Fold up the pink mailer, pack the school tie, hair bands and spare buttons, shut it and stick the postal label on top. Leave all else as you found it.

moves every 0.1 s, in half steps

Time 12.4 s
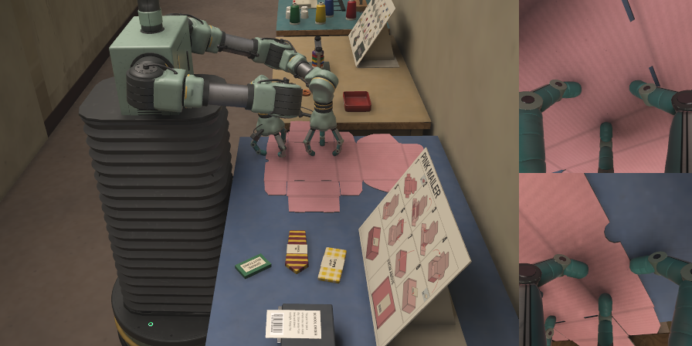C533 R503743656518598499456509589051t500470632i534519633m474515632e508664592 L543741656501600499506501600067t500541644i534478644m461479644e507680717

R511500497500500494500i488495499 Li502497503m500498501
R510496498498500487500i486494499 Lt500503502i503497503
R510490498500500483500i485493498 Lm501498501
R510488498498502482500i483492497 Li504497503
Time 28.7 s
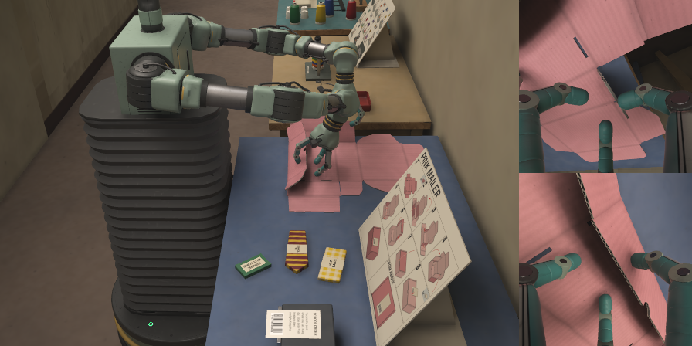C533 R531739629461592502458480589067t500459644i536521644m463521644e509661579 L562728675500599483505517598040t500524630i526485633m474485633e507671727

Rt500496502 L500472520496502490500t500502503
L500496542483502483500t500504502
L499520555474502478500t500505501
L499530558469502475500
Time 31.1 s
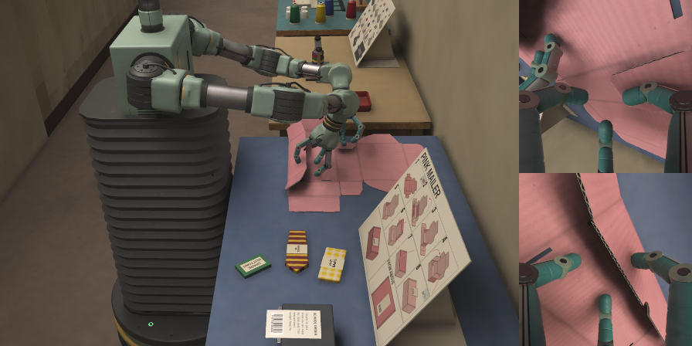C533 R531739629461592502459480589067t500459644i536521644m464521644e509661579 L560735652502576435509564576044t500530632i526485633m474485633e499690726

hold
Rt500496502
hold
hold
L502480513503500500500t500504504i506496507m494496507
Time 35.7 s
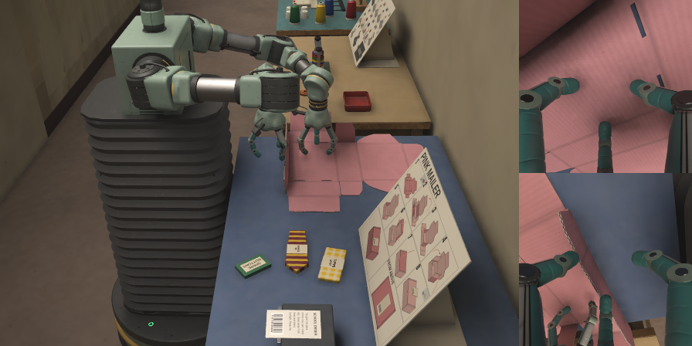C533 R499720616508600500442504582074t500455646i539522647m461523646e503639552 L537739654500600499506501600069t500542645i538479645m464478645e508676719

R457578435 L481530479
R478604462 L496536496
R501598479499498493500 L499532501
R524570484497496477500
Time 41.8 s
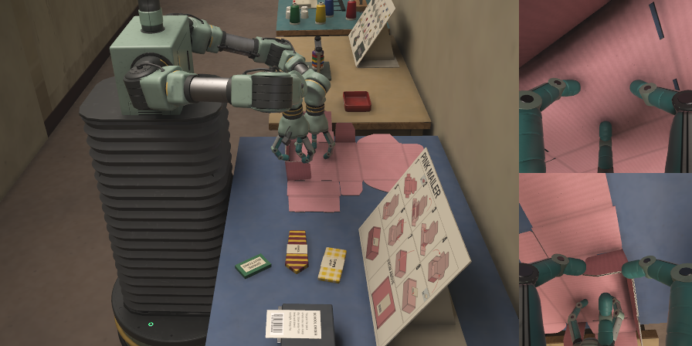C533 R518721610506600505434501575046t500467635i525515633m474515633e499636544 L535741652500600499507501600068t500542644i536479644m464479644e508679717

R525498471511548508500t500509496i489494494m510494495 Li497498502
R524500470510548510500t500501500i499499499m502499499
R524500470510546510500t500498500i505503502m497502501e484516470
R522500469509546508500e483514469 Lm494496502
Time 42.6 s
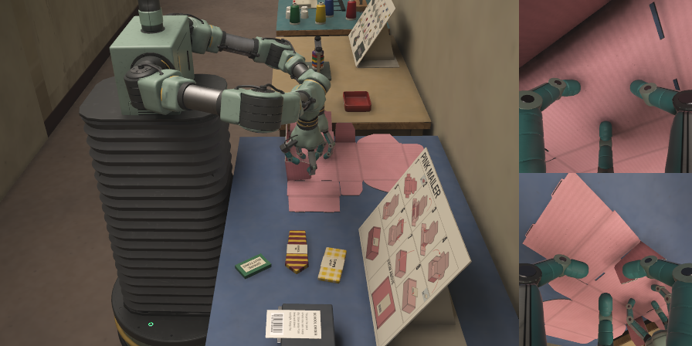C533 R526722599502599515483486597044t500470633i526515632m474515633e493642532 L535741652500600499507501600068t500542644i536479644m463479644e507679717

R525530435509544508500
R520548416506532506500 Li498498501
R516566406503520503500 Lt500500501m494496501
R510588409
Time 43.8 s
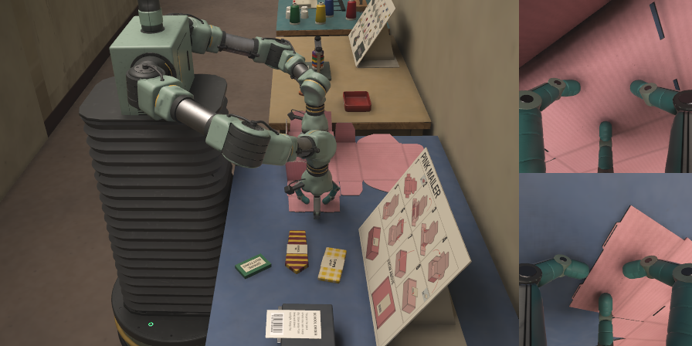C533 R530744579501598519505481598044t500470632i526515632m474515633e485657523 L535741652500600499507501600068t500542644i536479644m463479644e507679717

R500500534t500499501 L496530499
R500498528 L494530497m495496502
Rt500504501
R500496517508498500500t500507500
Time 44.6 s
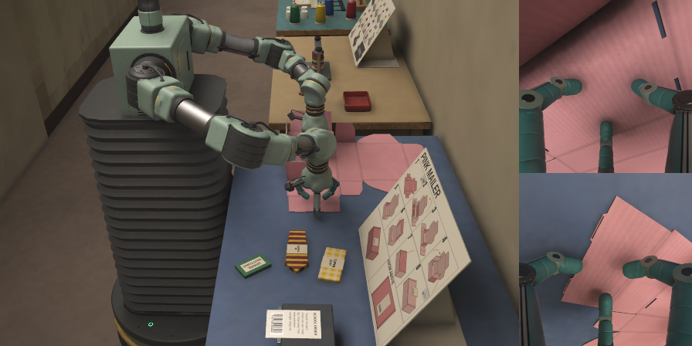C533 R531742582501597524506476597050t500462636i526515632m474515633e484658522 L535741651501600500506500600068t500543645i536481644m463480645e508679716

R500474517514500500500t500516495 Lt500496500m496493502
R500466523t500517494e499484496 Li499494501m496493501
R500460531504498499500t500518494e509478506
R500456540494498500500t500520492 Lt500496499m497493501
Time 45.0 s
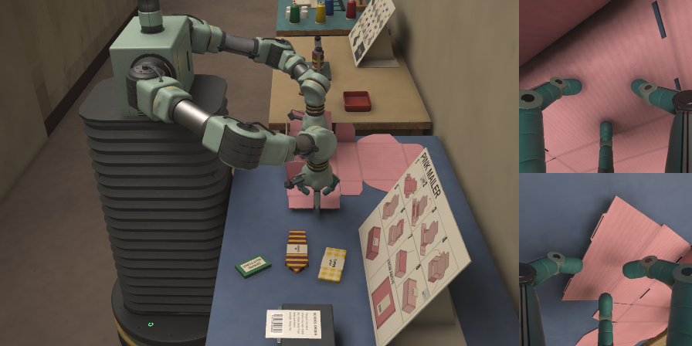C533 R531738582502596529506471596050t500462636i526515632m474515633e482656520 L535741651501600500506500600069t500543645i536481644m463480644e508679717

R502456549489498500500t500521491 Li499493502
R501460559483498500500t500522490 Lt500495499
R502468569479498502500t500521491 Lt500495500
R502480575477496503500t500518494 Lt500495500m498493502
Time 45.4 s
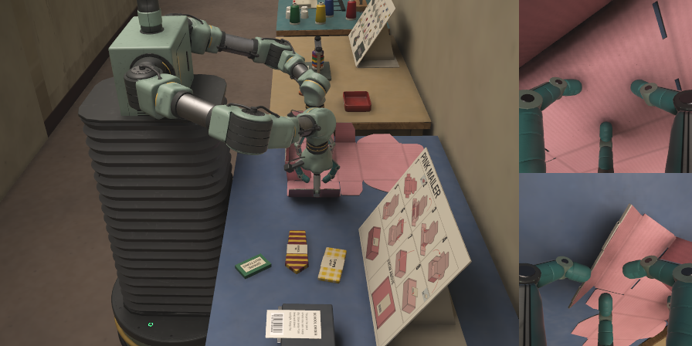C533 R531730588502598519506481598039t500479626i526515632m474515633e488649526 L535741651501600499506501600068t500542644i536480644m462479644e507679717

R504494568475498503500 Li499492502
R502498558476500502500t500499505
R502502555475500500500t500494507
R501506551477500500500t500492506 L494530500i500494502
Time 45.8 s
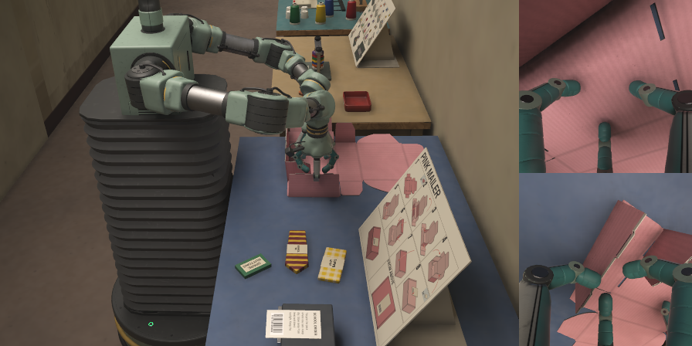C533 R532729598500600505506495600035t500485626i526515632m474515633e497645539 L535741652501600499506501600068t500540644i536479644m463477644e508679717

R501508548479500502500t500489507 L494530503m499496502
R500490542484500502500t500488506 Lt500498501m499497502
R500470537490500502500t500488506 L494530503
R499466524494500500500t500490505 L494530503t500499501
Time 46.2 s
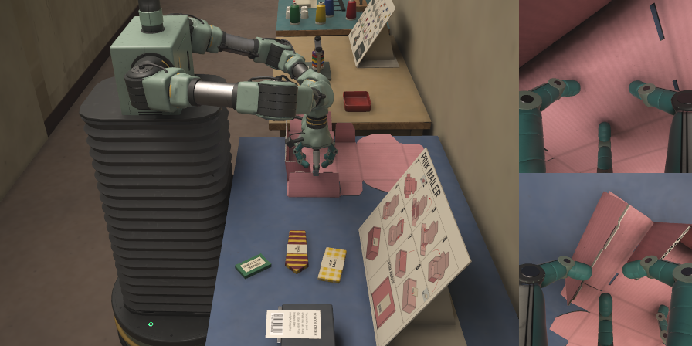C533 R532728605500600495505505600043t500472633i526515632m474515633e503643550 L535741652501600499506501600068t500540644i536478644m463477645e507679717

Rt500495502 L496530504m499498501
Rt500500499 Lm500499501
Rt500502498 Lt500500501
Li501495502m500500501
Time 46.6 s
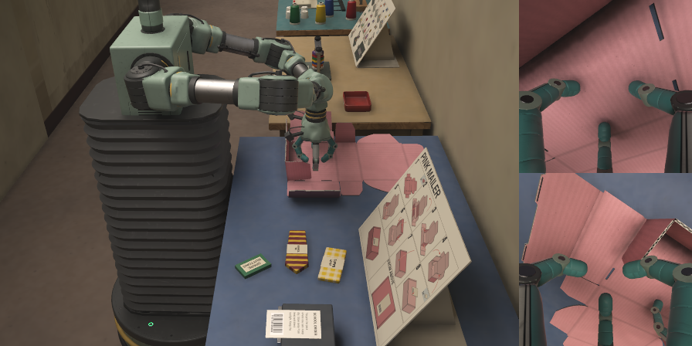C533 R532725607500600494506506600045t500469633i526515632m474515633e503641552 L535741652501600499506501600068t500540644i536478644m463477645e507679717

Lt500501500
Li501496503m500501501
Lm501501501
R524496495501500501500 Lt500501501m501501501
R563492487503500500500 Lt500501501m501501501
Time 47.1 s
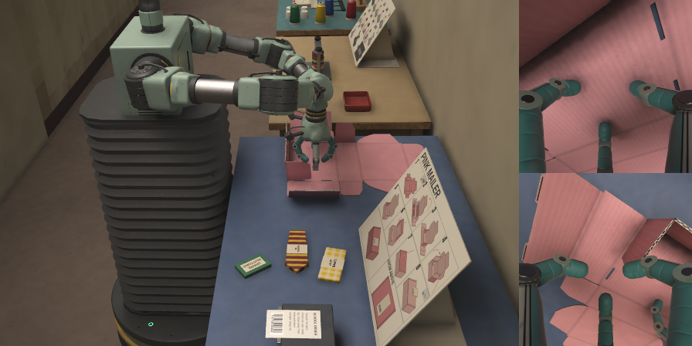C533 R532725607500600494505506600045t500469633i526515632m474515633e503641552 L535741652500600498506502600068t500541644i536479644m462477644e507679717

R599492473511500500500 Lm501502501
R611498461524500498500
R604518451535500498500 Lt500502501i502495502m502502501
R591542447540500497500 Lm502503501
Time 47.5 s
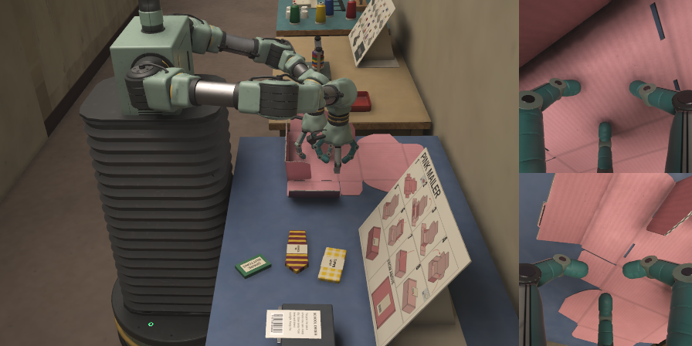C533 R549725602500600505506496600045t500469633i526515632m474515633e503645550 L535741652500600498506502600068t500541644i536479645m462477645e507679717

R566572455531500497500
R539600471520500497500 Li502495502
R514602489
R503578497 Lm503503500
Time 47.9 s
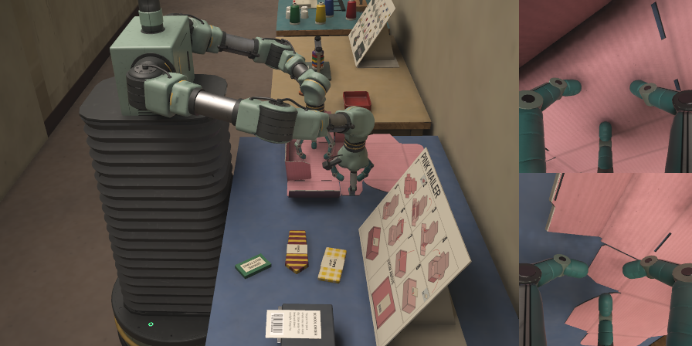C533 R557739596500598519505481598045t500469633i526515632m474515633e501658548 L535741652500600498506502600068t500541644i536480644m463478645e507679717

R501542504
R502516510
R502504518 Li503494502
R499502524
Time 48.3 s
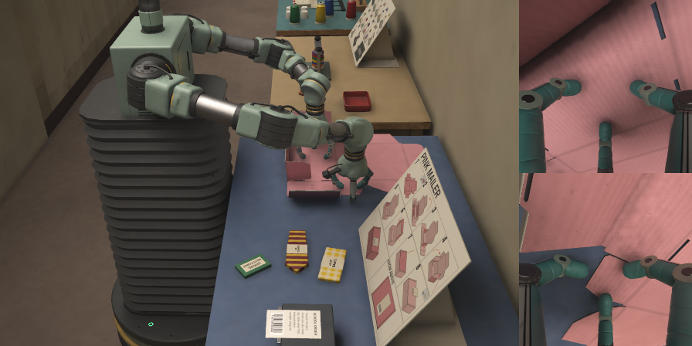C533 R558744597501598519505481598044t500470632i526515632m474515633e502662550 L535741652500600499506501600068t500541644i536480644m463478644e507679717

R499502527 Lm504504500
R499500527
R500500523t500500501
R500498517
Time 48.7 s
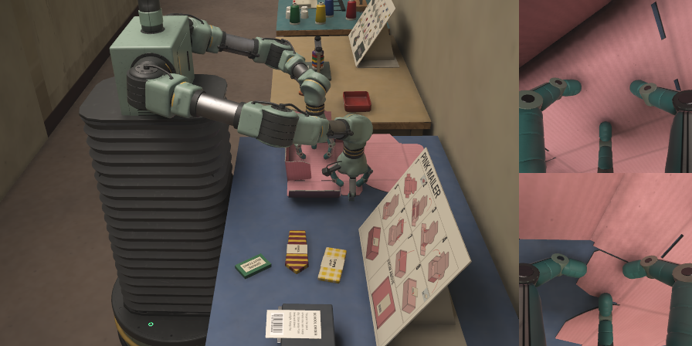C533 R558744600501598519506481598046t500467633i526515632m474515633e502662552 L535741652500600499506501600068t500542644i536480644m463479644e507679717

R499498513504500501500 Lm504504500
R499494510508500500500t500505500
R499488510514500500500t500506499 Li504493501
R497484509516500498500t500507499
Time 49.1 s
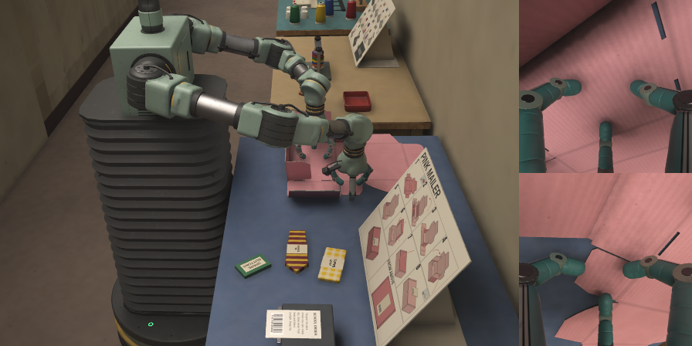C533 R558743600501598521506479597047t500465634i526515632m474515633e502662551 L535741652500600499506501600068t500542644i536480644m463479644e507679717

R499478510516498498500t500508498 Lm505504500
R499472513514498500500t500509497 Li504492502
R499466518511498500500t500510496
R499460524506500500500t500511496
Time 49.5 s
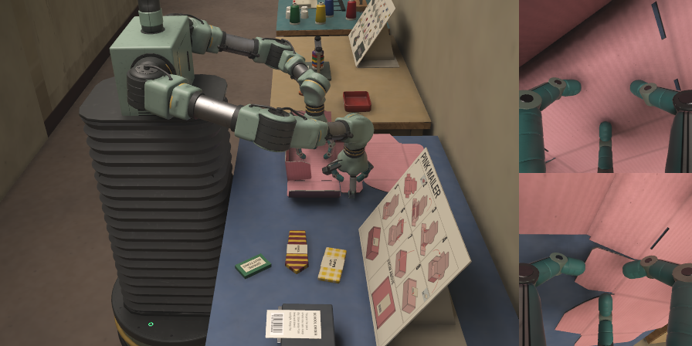C533 R558739600502596529505471596047t500465635i526515632m474515633e501662547 L535741652501600499506501600068t500542644i536480644m463479644e507679717

R499454533499500501500t500511495 Lt500501502
R499454541490500502500t500512495
R499458552484498502500 Lt500500502
R499464561479498502500 Li504492503
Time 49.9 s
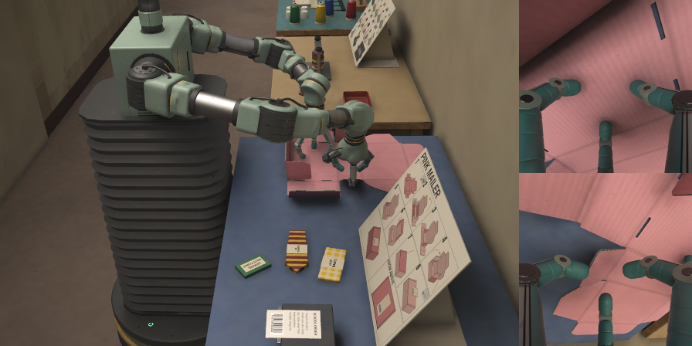C533 R558731604502597525506475597043t500472630i526515632m474515633e502656550 L535741652501600500506500600067t500541644i536479644m464480644e508679717

R501464554480498503500t500506500
R499458533484500502500t500502503
R497466497496500496500t500498504 Lt500502501
R495482468510500484500t500495503e478488439 Lt500503501m501501500
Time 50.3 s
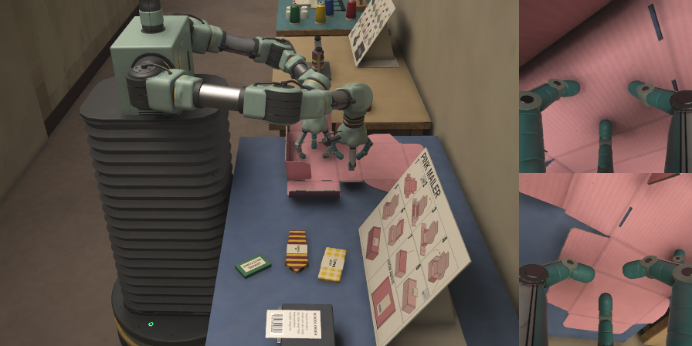C533 R559725610502599515505484599039t500477631i526515632m474515633e505650557 L535741652500600500506500600065t500539644i536477644m466480644e508679717

R492508448520498477500t500493502 Lt500504501i505494502m500501501
R492524442525498471500
R492538445529496476500 Lt500504501i505494502m499500501
R494558449535496484500 Lt500504501i505494502
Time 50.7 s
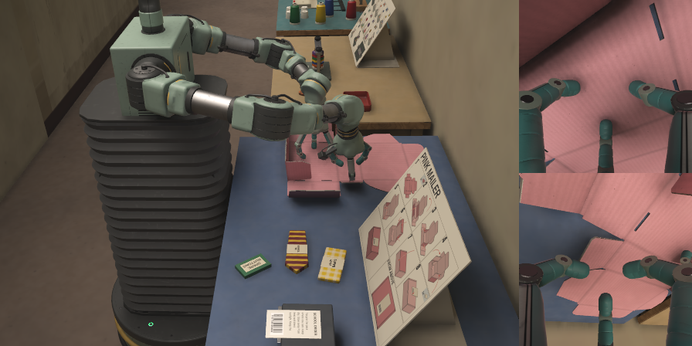C533 R558728601515595528501472596044t500471633i526515632m474515633e498653540 L535741652500600499506501600065t500540644i536478644m466481644e508679717

R495562470540494491500t500499500 Lt500504501m498498501
R499550504544494495500
R500520534545492497500 Lt500504501m497497501
R502492549545492497500 L494530506m496497501
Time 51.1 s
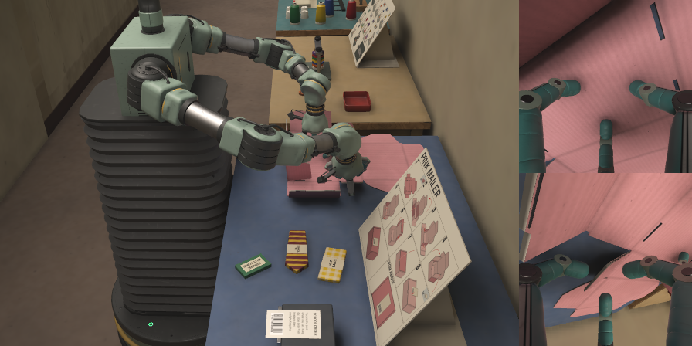C533 R557736600517585550496450587044t500470633i526515632m474515633e491667533 L535741652500600499506501600065t500541644i536479644m466482644e508679717

R502468552535494498500 Lm496496501
R503452554523498500500 Li505494503
R504450562510500504500 Lm495495502
R504458574503500508500 Lt500505502i506494503
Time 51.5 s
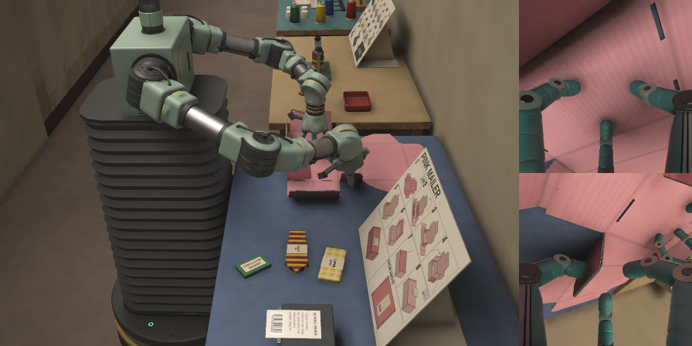C533 R558730609516576563494437577045t500469633i526515632m474515633e491670534 L535741652500600499506501600065t500541644i536479644m466482644e508679717

R505474581500500511500 Lm494494502
R505490583500500511500
R505510581500500511500 Lm493493502
R505526575502500510500t500501500
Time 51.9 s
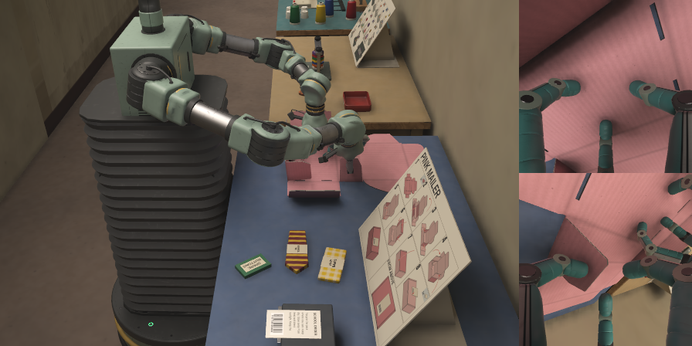C533 R559727623512576564498436577045t500469633i526515632m474515633e497668543 L535741652500600499506501600065t500541644i536479644m466481644e508679717

R505536561 Li506495503
R503542548500500503500t500501500 Lm492493502
R502534530499500501500 Lm492493501
R500522517
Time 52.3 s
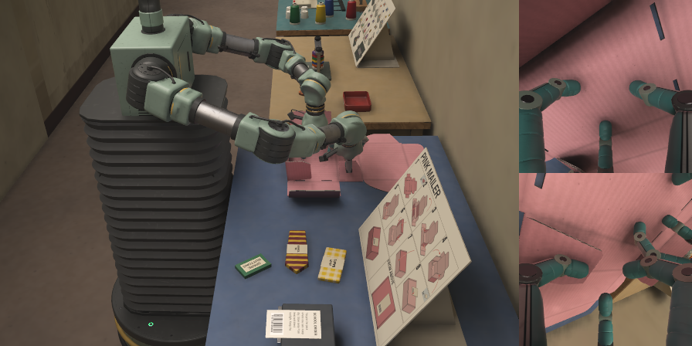C533 R559733631509576564500436577044t500470633i526515632m474515633e500672552 L535741652500600499506501600067t500541644i536479644m464479644e508679717

hold
Li507495502
hold
Lt500506501
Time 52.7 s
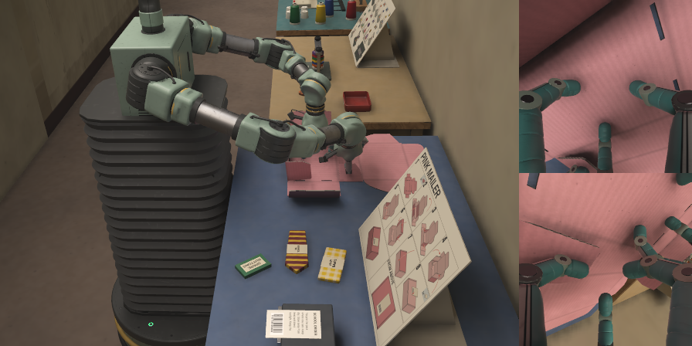C533 R559735632509577563500436577044t500470633i526515632m474515633e500673553 L535741652500600499506501600069t500541644i536479644m462477644e508679717

Rt500500499 Lm496497501
hold
Li507495503m497498502
hold
R499496499t500497502i503502503m497502502
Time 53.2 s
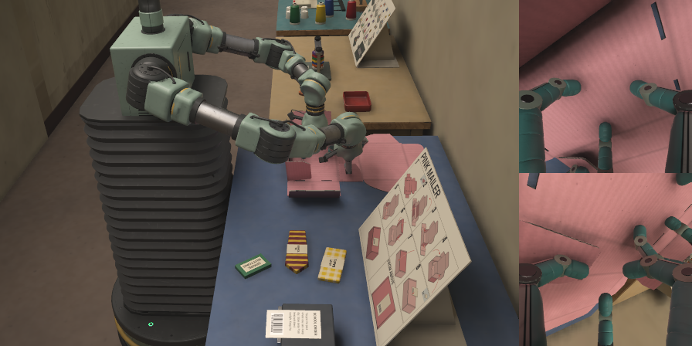C533 R559734632509577563500436577044t500470632i526515632m474515633e500673553 L535741652500600499506501600069t500541644i536479644m462478644e508679717

R500478489497502500500t500493508i508504508m492504508 Lt500505502
R501460476492502500500t500487511i507504508 Lm498498502
R499450452484504496500t500491507 Li508494503
R496454432476502493500t500493503
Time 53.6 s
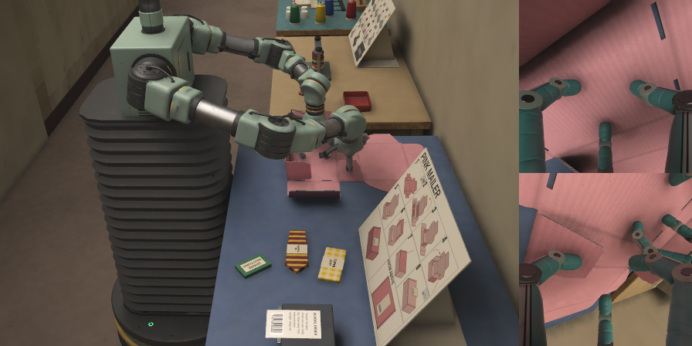C533 R559729627511580559500441580063t500459642i534520641m466519641e500668550 L535741652501600499506501600069t500541644i536479644m462478645e507679717

R493468412469504489500t500498498 Lm499499501
R493474407463504489500t500500499
R488458410470504493500t500504498 Lm499500501
R478436414482502499500t500503500 Li508494502
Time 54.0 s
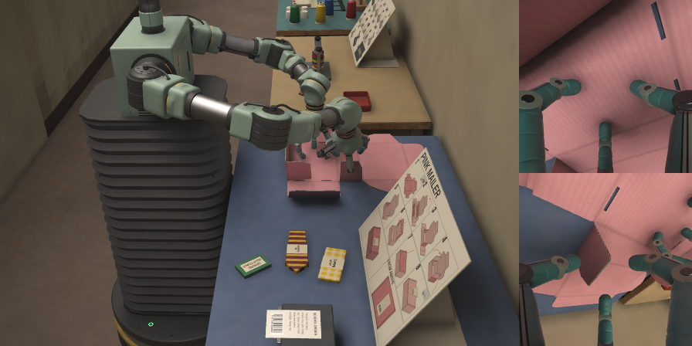C533 R558723611517589543499456590063t500460640i534520641m466519641e498657541 L535741652501600499506501600069t500541644i536479644m462478645e507679717

R464436408487500504500
R449460400487500510500 Lm500500501
R439486393483500514500 Li508493502
R435502389482502516500
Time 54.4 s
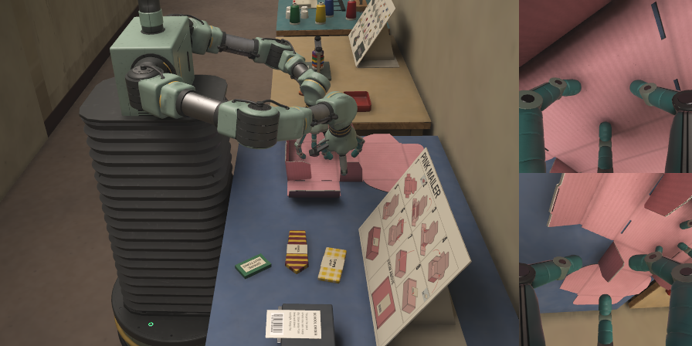C533 R549717594512592536502463593062t500461641i534520641m466519641e491649530 L535741652501600499506501600069t500542644i536480644m462478645e508679717

R432510389482502516500e451472444 Lm501501500e493516499
R434514390480502514500
R434528396480500514500
R437546407483500514500
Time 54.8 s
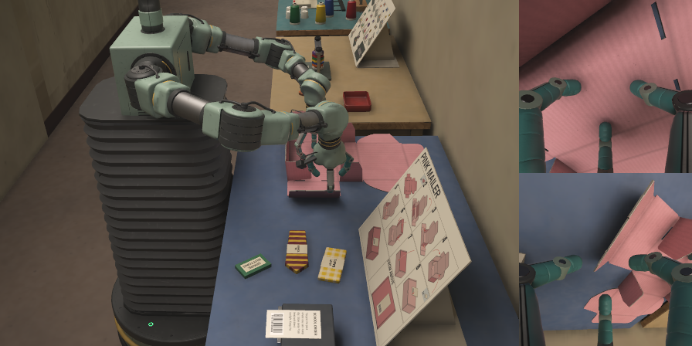C533 R538720575505596526505474596062t500461641i534520641m466519641e482645520 L535741652500600499506501600069t500542644i536480644m462478644e508679717

R448578436487500510500 Lt500504501
R463598469 Lm502502500
R480588500 Li509492502
R493560524 Lm503502501
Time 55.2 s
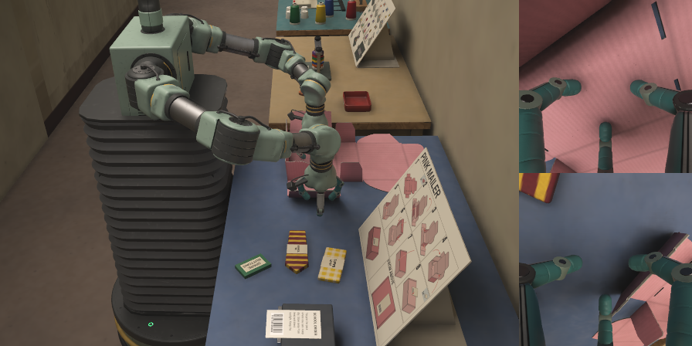C533 R532735570501597522506478597062t500461641i534520641m466519641e479651517 L535741652500600499506501600069t500542644i536480644m462478644e508679717

R501530545503500500500
R504516565508500500500
R505514578511500500500
R505512581514500500500 Lt500503502m503503501
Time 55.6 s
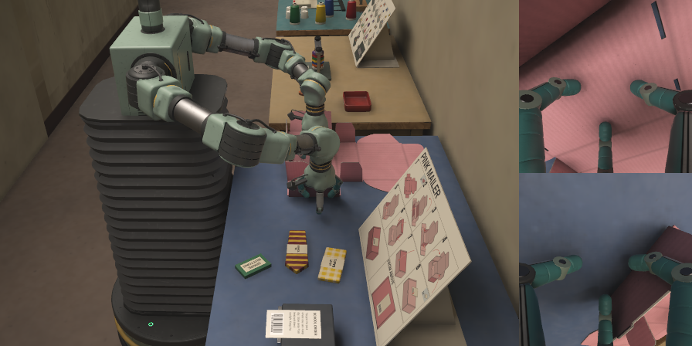C533 R532738580501596527506473596062t500461641i534519641m466519641e482655520 L535741652501600499506501600069t500542644i537480644m463478644e507679717

R504504562524500498500 Li508491503
R502492538535500498500 Lm504503501
R500484520544502498500
R500482514547502498500 Lm504504500
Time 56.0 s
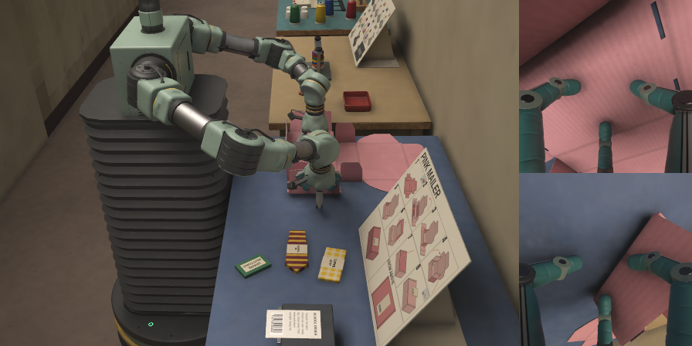C533 R532737587502589545506455589061t500461641i534518641m466518641e481660520 L535741652501600499506501600069t500542644i537480644m463478645e508679717

R502480516548500497500i500502500m501501500
R502480518548500497500i500503500m501502500 Lt500503501
R502480521548500497500
R502484521548500497500i501504501m500503501
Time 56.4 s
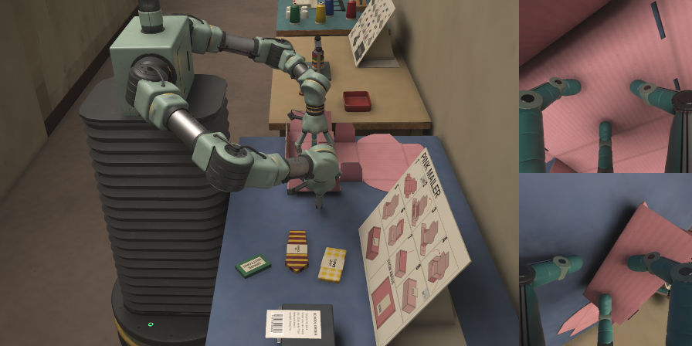C533 R533734590504574567505432574060t500461641i533519640m467519640e475667516 L535741652501600499506501600068t500542644i537480644m463479645e508679717

R502488524544502495500 Li508490502m504504500
R502492527540502497500m499502501
R502496538528502497500
R503496548517500500500 Lt500503501
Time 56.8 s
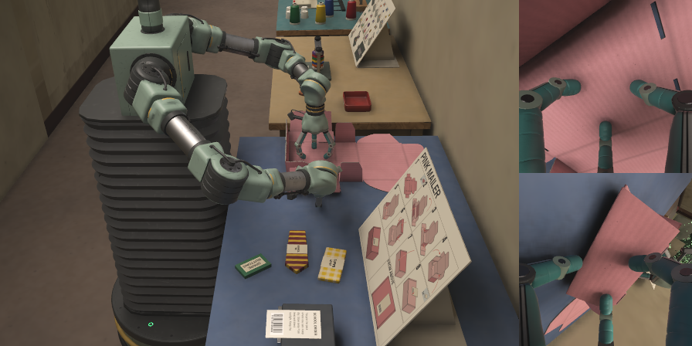C533 R533732595505558582504418557062t500461641i533520641m467520641e471675516 L535741652501600499506501600068t500542644i536479644m463479645e508679717

R503490554503500500500i502502500
R503484554494500500500m499499500 Lm504503499
R502472561494498500500m500499500
R501468565496498501500t500506501i501500501 Li508489502
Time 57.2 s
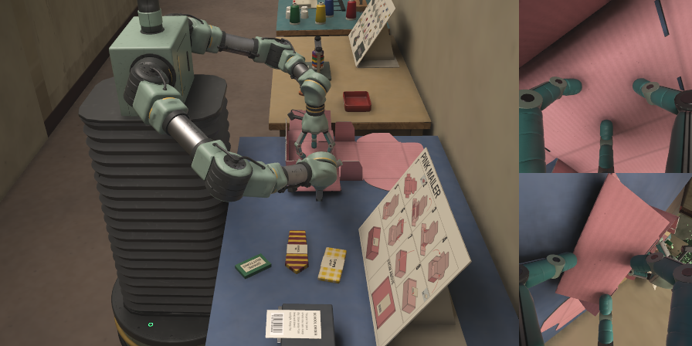C533 R534729600506561579504420560068t500454641i535521641m466520641e474674517 L535741652500600500506500600067t500546644i537481644m466482644e507679717

R499462569503498500500t500509501e529486519 Lt500498500m502500500
R498464576508498500500t500512500i499498500 Li508487503m501499501
R498472585t500513500 Lt500494500i508486503m499498501
R497488586t500510501 Lt500492500i508485503m498496501
